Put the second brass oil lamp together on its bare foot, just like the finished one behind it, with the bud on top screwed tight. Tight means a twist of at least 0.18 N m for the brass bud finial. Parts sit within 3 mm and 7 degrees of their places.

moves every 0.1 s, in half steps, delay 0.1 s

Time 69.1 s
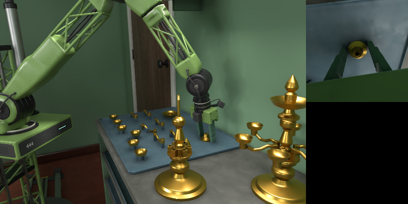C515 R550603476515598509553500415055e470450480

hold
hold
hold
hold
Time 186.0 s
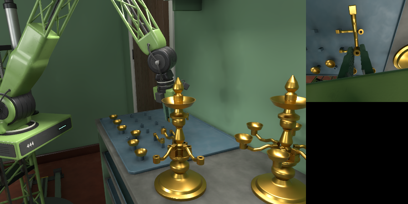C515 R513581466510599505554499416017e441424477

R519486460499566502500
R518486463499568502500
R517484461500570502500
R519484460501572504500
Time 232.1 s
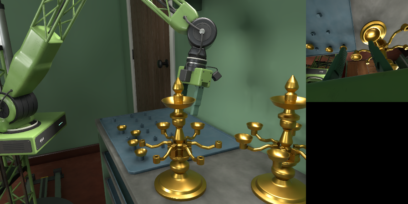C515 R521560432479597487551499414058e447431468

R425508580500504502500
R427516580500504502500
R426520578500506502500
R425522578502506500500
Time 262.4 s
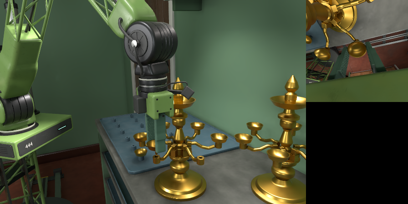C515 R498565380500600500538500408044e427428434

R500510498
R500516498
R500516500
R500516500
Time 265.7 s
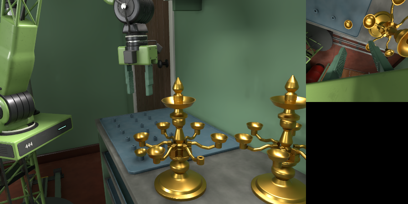C515 R487542425500600499584499445059e407407466

R494600532500488500500
R494604526500490500500
R493602522500492500500
R495600520500494500500
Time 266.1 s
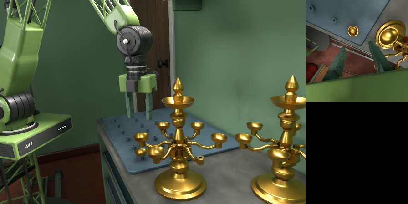C515 R485567434500600500590500456059e419413464

R496590517500494500500
R497574513500494500500
R496554509
R499536502
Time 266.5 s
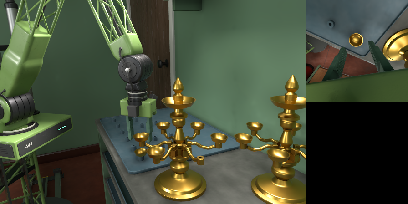C515 R484587438500600500592500461059e433422460

R500518500
R500506500
hold
hold
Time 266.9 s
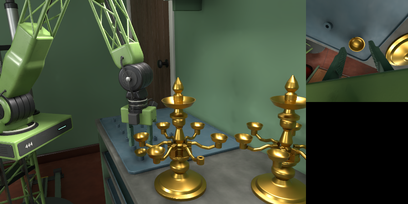C515 R484592438500600500592500461059e436425458

R500510500
R498522500
R500530500
R500528500
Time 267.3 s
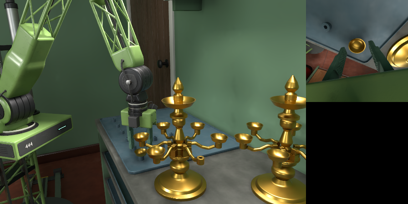C515 R484595438500600500592500461059e438426458

R500520500
R500512498
hold
R500502500
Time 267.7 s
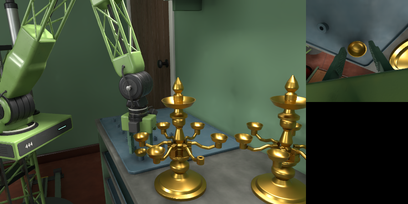C515 R484599438500600500592500461059e441429456

R500500502500498500473
hold
hold
hold
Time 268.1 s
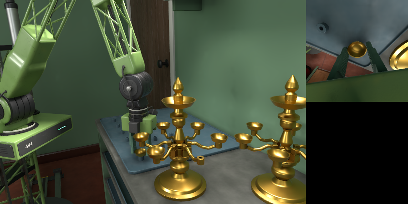C515 R484599438500600500592500462046e442429456

hold
hold
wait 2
R500486500
R500468498
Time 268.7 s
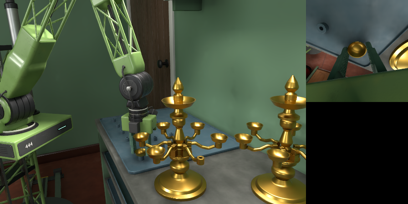C515 R484599438500600500592500462045e442429456

R500440498
R503418495
R506400490
R509394485
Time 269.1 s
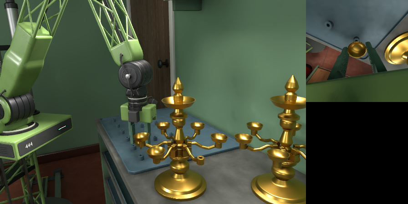C515 R484587438500600500592500462045e433422460

R511392485
R513392485
R512392483
R512392481
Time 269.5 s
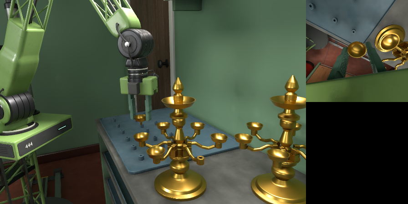C515 R486563434500600500592500462045e417412465

R515394478500498500500
R520398472
R522400466
R527402458500498500500
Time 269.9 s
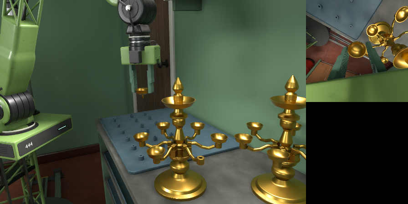C515 R490539429500600500593500463045e406406468

R531408451
R538416445500498500500
R545430433500498500500
R553446421500496500500
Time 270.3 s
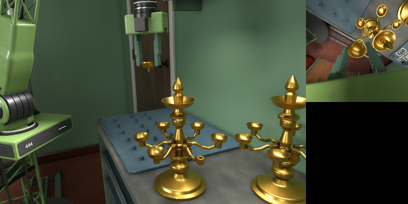C515 R496519419500600500593500464045e403405467

R557458414
R559468411500496500500
R559496413
R558528416
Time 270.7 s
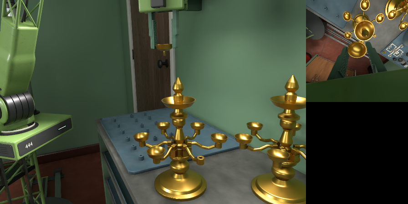C515 R508508401500600500594500466045e412411457

R550560428500498498500
R539584441498496499500
R528598456
R523608468500498500500
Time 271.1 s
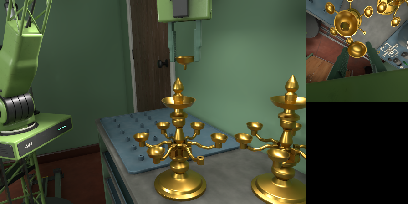C515 R518518386500600500595500468045e425422445

R517610475
R515610478
R512606481
R512602483
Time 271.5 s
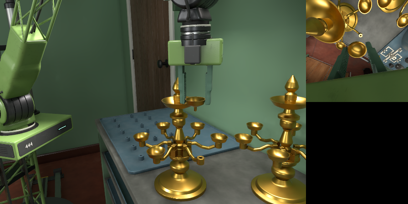C515 R522542380500600500595500469045e434431437

R509588487
R504570493
R501546496
R501528498
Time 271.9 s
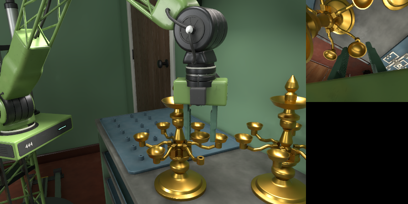C515 R524561377500600500595500469045e441439432

R500514500
hold
R500498500500498500500
hold
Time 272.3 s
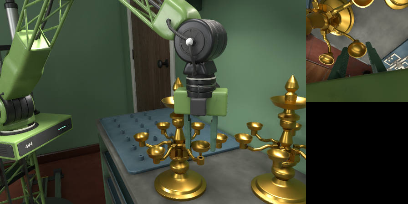C515 R524565376500600500595500469045e443441431

R500500500
hold
R500504500
R502510500
R502514500
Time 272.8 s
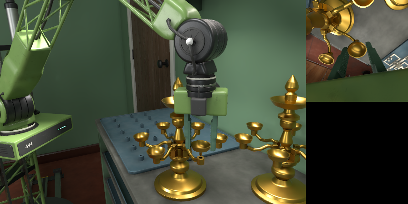C515 R524566376500600500595500470045e443441431

R500516500
R498516500
R500514500
R500508500
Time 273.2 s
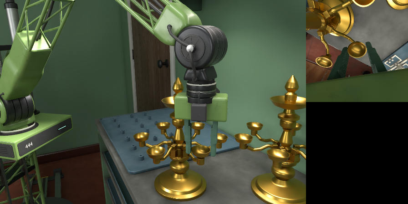C515 R524569376500600500595500470045e444443430

hold
hold
R500502500500500500515
hold
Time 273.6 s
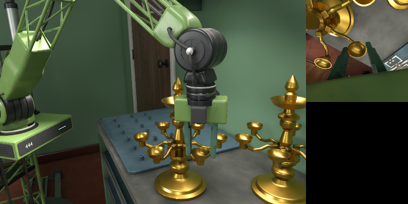C515 R524570376500600500595500470045e444443430

hold
hold
R500492500
R500480500
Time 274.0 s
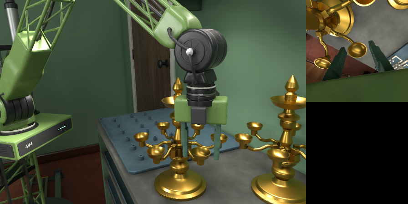C515 R524570376500600500595500470060e444443430

R501464496
R504448491
R507436480
R516424465
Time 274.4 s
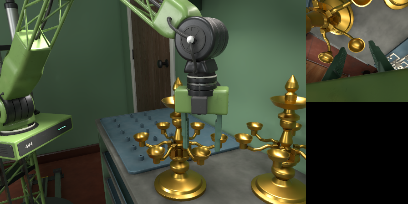C515 R525563375500600500595500470060e442441431

R519428458
R516436463
R512452472
R508470482
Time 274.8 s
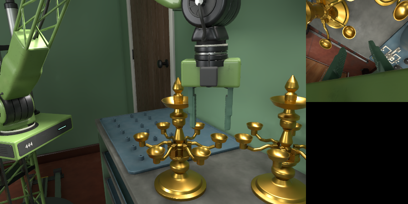C515 R528547368500600500595500470060e440440429

R505484488
hold
hold
hold
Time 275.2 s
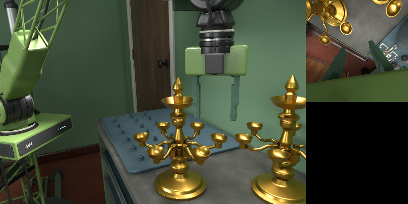C515 R529542365500600500595500470060e440441428

hold
hold
hold
hold
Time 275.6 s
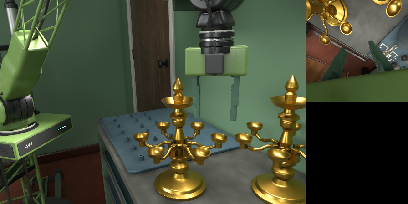C515 R529543365500600500595500470060e440441428

hold
hold
hold
hold
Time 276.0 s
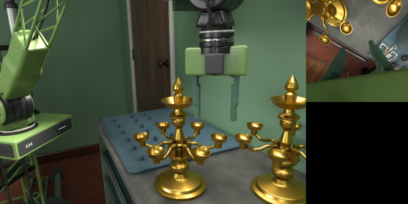C515 R529543365500600500595500470060e440441428

done
